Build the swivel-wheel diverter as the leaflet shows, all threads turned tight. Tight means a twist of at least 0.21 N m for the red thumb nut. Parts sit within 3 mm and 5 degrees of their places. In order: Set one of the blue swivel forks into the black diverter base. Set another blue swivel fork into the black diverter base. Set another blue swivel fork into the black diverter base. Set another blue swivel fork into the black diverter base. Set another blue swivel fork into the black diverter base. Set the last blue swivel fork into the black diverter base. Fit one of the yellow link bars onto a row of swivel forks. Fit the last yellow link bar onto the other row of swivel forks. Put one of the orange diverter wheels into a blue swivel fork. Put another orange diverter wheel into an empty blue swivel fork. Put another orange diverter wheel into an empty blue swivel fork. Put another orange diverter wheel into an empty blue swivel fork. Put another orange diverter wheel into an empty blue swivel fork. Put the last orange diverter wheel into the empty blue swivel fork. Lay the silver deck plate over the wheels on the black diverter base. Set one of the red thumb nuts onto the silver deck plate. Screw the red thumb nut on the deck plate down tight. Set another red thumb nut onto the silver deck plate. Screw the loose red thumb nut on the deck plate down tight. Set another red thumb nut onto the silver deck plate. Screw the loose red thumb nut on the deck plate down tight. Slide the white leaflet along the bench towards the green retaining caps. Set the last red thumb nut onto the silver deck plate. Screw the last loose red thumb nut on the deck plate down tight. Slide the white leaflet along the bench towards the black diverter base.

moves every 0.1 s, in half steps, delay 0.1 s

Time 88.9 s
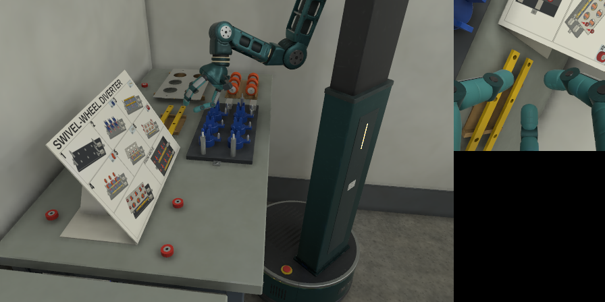C533 R471629509433568469427432508035t500473652i522513653m477513652e556600548

R484500515548464520500
R482502515549464516500
R482500515550462508500
R483500517551462501500
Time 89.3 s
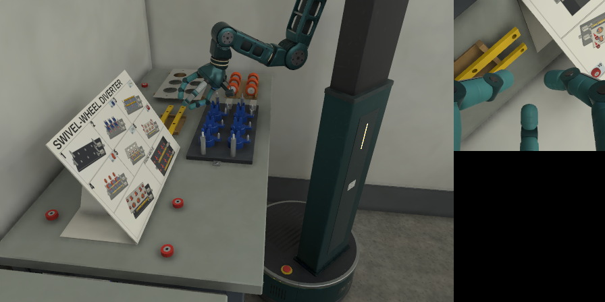C533 R468629513430566473443426465035t500473652i522513653m477513652e556600546

R483498517550462497500
R484500515550462496500
R484500513549460492500
R484500515546458486500
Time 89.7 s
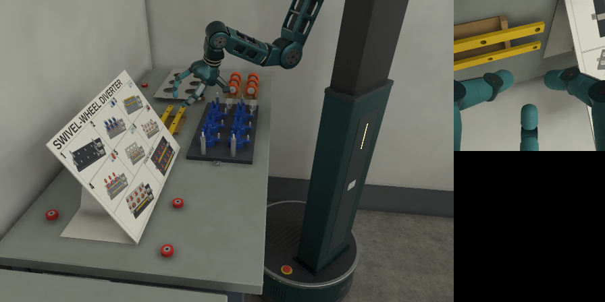C533 R464629516437575480458446427035t500473652i522513653m477513652e550597542

R482498515543458480500
R482498513541456477500
R482500513536454474500
R484500515532452472500
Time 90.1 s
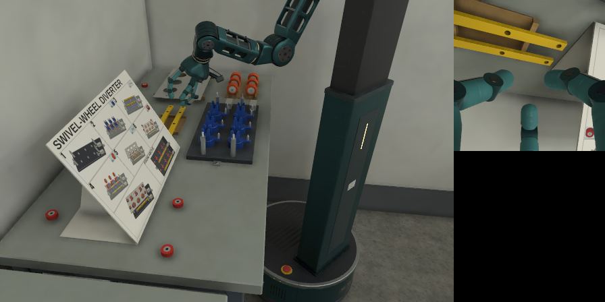C533 R461630520453588489481478404036t500473652i522513653m477513652e542593537

R484498515526450471500
R482498515521450470500
R481500518519448470500
R482502515517446469500
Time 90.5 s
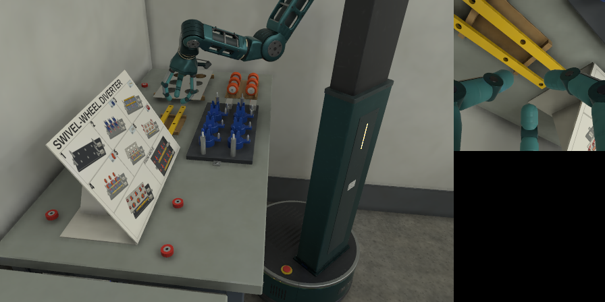C533 R458630523476597494514498401036t500473652i522513653m477513652e533588535

R482502515513446471500
R481500518510444476500
R481500519506440487500
R481500521501438496500
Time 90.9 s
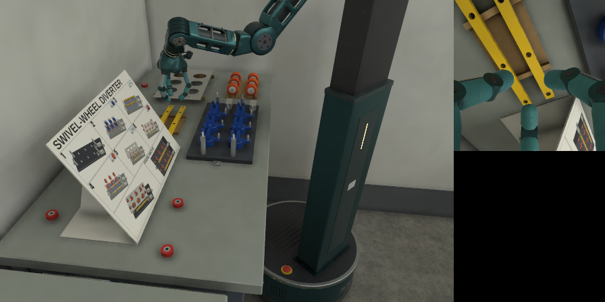C533 R455630526498600500552501414036t500473652i522513653m477513652e526583535

R482504523500436500500
R480506524500436500500
R480512524500436500500
R478518524500436502500
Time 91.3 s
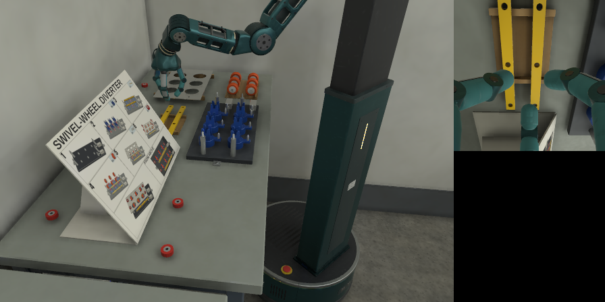C533 R451631531501600500584500446036t500473652i522513653m477513652e527585540

R476530526500444502500
R478544526500454500500
R485552519498472500500
R492552512
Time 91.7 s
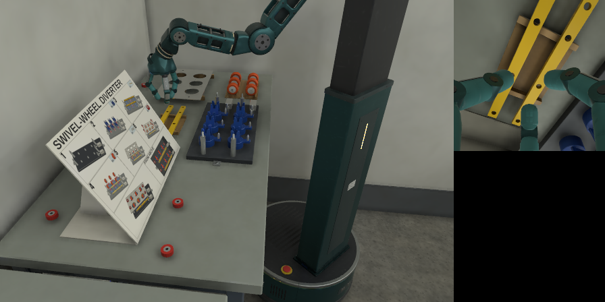C533 R446637536501600501599500485036t500473652i522513653m477513652e527586545

R497536505
hold
hold
hold
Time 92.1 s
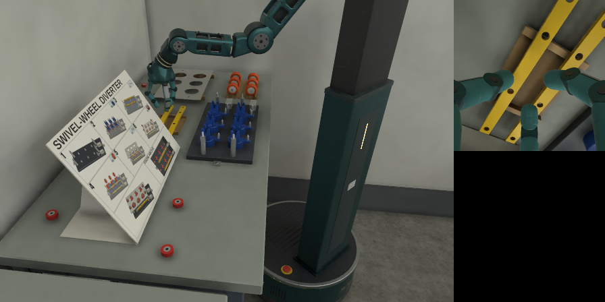C533 R444645538500600500599500489036t500473652i522513653m477513652e527586547

R502520502
R500540502
R500548502502502500500
R498544502
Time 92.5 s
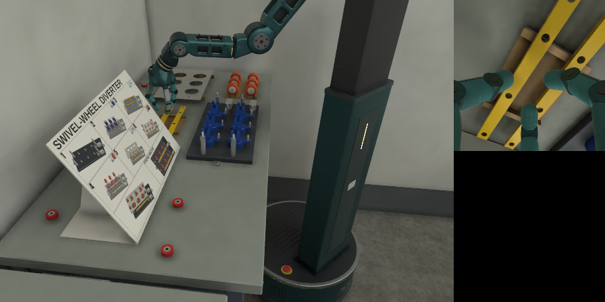C533 R445649538500600500599500489036t500473652i522513653m477513652e527586547

R500536500
R502526500
R502514500
hold
